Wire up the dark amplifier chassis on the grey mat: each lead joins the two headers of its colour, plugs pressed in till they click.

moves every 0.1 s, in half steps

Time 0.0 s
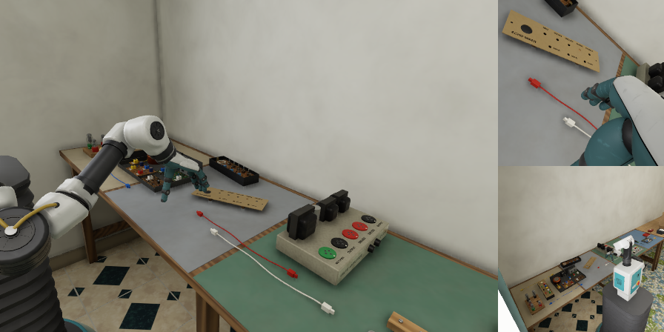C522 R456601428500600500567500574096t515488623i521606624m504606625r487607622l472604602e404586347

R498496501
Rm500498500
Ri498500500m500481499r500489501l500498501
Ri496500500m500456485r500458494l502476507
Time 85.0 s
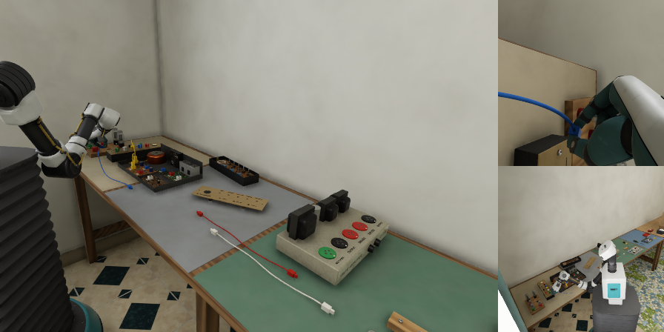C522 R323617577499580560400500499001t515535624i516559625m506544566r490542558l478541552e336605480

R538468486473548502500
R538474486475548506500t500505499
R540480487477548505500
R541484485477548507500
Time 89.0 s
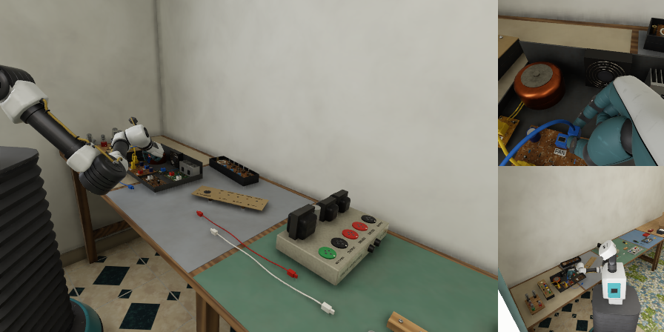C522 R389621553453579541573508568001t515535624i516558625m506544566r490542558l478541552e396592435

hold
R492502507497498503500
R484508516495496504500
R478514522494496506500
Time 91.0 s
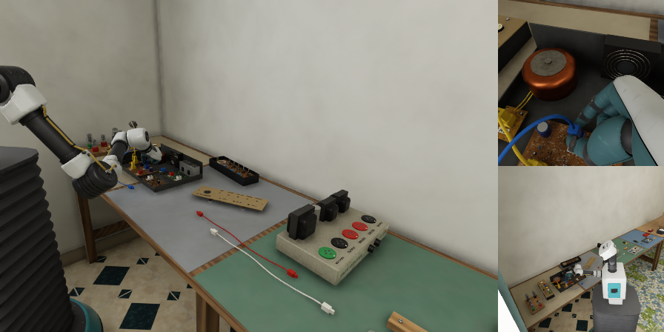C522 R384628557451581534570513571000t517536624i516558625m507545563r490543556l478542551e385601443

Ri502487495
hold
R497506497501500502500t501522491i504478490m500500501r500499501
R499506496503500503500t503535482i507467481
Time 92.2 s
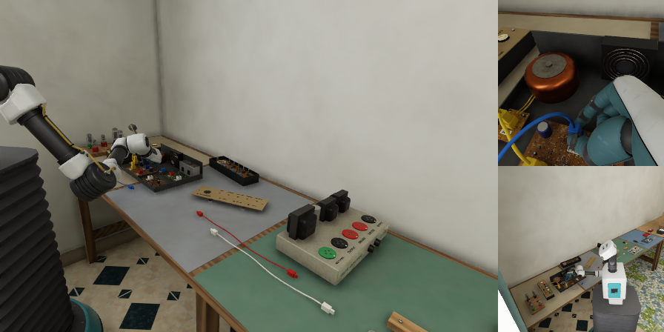C522 R384629557449576541569507572000t516538623i516558625m507545563r490543556l478542551e387600439

R497522497
R497524497496498499500
R496526495t504536480
R496528495
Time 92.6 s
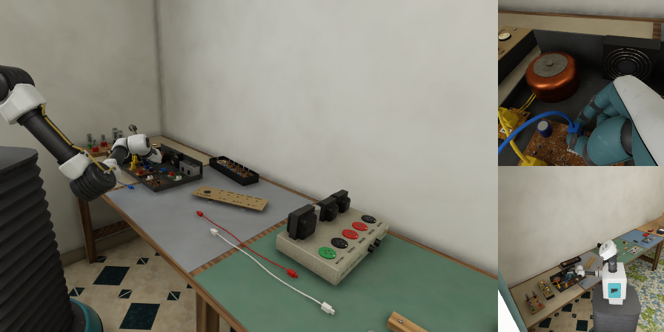C522 R384629557449576541568507573000t517538623i517558625m507545563r490543556l478542551e387600439

R496532495
R495530497496498501500
hold
hold
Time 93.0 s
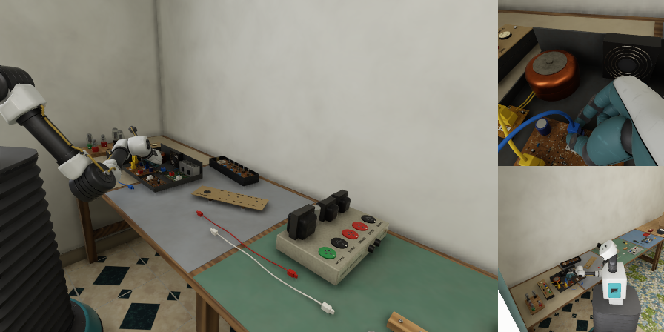C522 R384630557448575541567506574000t518538623i517558625m507545563r490543556l478542551e387600439

hold
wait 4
R496518495t501523490i504476489
R496508495t500504499i500496499
R499500496t500498500i500502500
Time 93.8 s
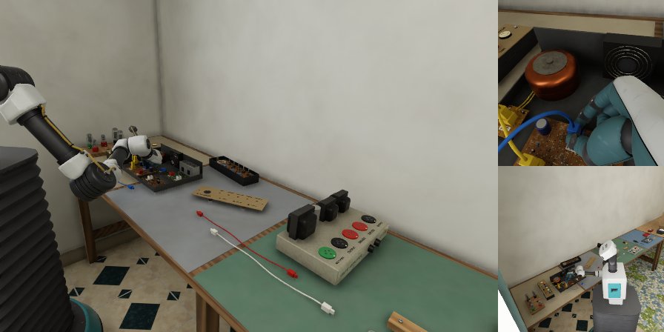C522 R384630557448576540567507574000t518537624i516559625m507545563r490543556l478542551e387600439

R499496496t500496500i500503500
R497494497t499491500i500507500m500500502r500499501l500499501
R497490497t498487500i499511500r500500503l500500503
R501482496t498491500i499509500m500499507r500499504l501498505
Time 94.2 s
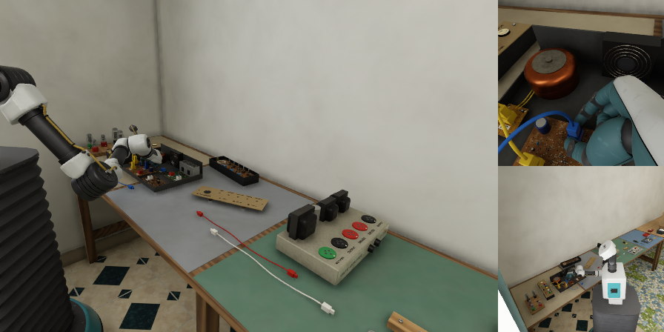C522 R384630556448576539567509573012t517529624i516566625m507545564r490543557l478541552e388599438

R506470494i499503500m500498508r500497505l501499503
R512454490m500499507r500498506l501498504
R517438488t499500501m500500505
R517424488l501499503
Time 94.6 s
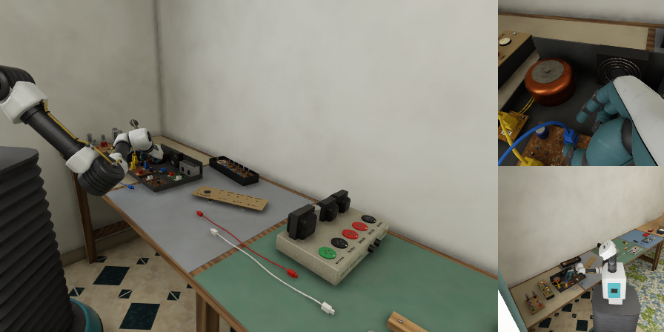C522 R387622555448576539567508573017t516524624i515570625m507543572r490540564l478539558e396592436

R517416488r500500502
R513422489
R510434493500500500500
R503454495
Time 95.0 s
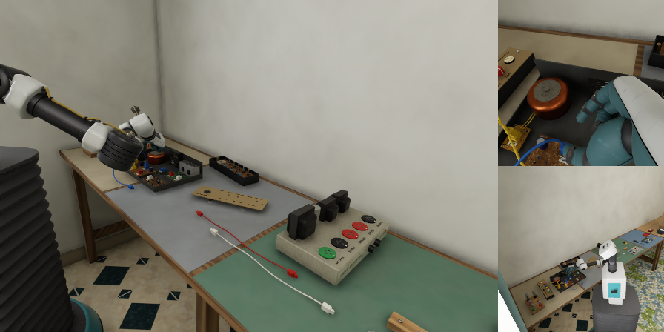C522 R390608553448576539567508573017t515524625i515570625m507543574r490540566l479539559e413570435

R499474498
hold
hold
hold
hold
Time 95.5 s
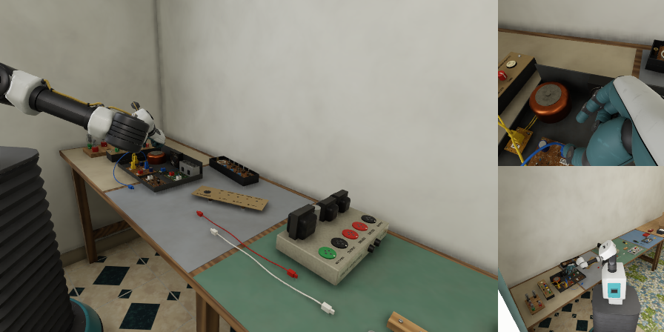C522 R391605552448576539567509573017t515524625i515570625m507543574r490540566l479539559e417560436

hold
B494498504
B484496512
B472492520
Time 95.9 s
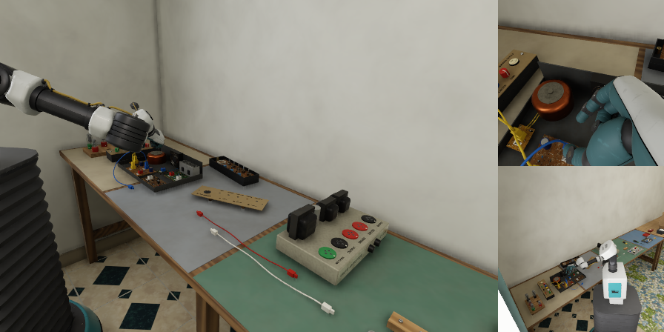C522 R389606552447576537566509575017t515524625i515570625m507543574r490540566l479539559e418560435

B462489527
B454487533
B448485538
B445484540
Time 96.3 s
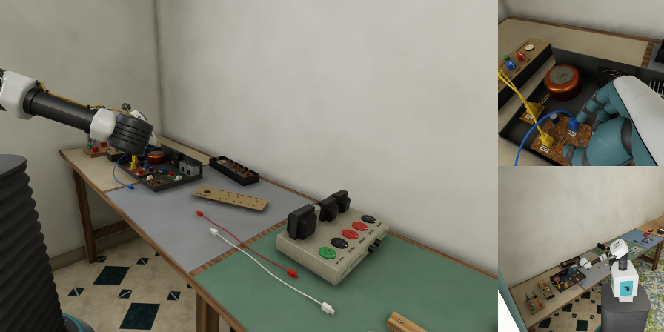C522 R383605540444576532558509581017t515524625i515570625m507543574r490540566l479539559e422560429

B445483540
B448484539
B452486536
B459488530
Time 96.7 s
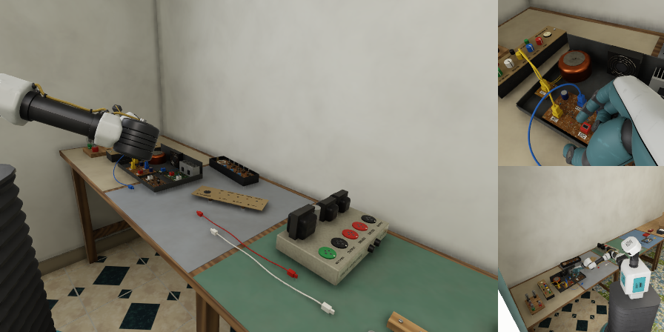C522 R378605527441576526549508587017t515524625i515570625m507543574r490540566l479539559e429560421

B468491523
B479494515
B491498507
hold
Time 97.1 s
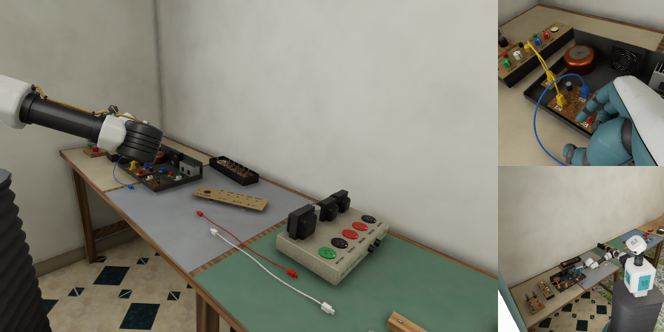C522 R376605522440576524546508589017t515524625i515570625m507543574r490540566l479539559e432561418

hold
hold
hold
hold
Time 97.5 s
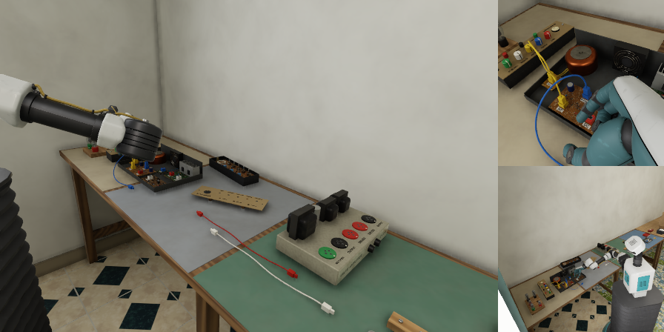C522 R376605524440576524546509589017t515524625i515570625m507543574r490540566l479539559e432560418

hold
hold
hold
R499500498496500489500
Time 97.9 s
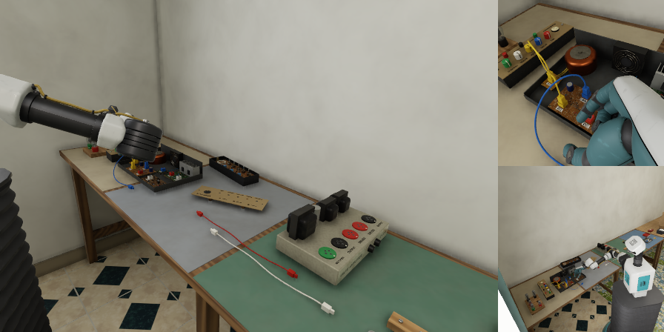C522 R376605523440577524546508589017t515524625i515570625m507543574r490540566l479539559e432560418

R500502494491502478500
R499504490485502465500
R498508486480500456500
R498510486478500452500
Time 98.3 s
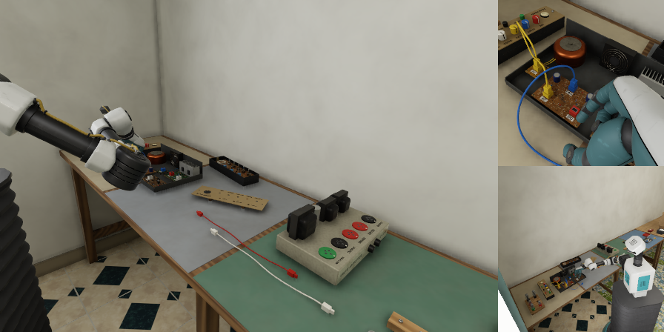C522 R377607521461591515548506588017t515524625i515570625m507543574r490540566l479539559e421580420

R498510486475500449500
R500512485475500449500
R499512484475500449500
R501514483475500449500
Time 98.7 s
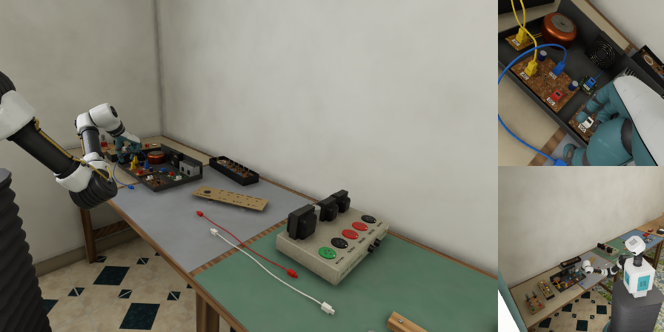C522 R379610518493600501549503587017t515524625i515570625m507543574r490540566l479539559e392602429

R501514483475500447500
R501516483473498448500
R501518483473498450500
R501520483476498451500
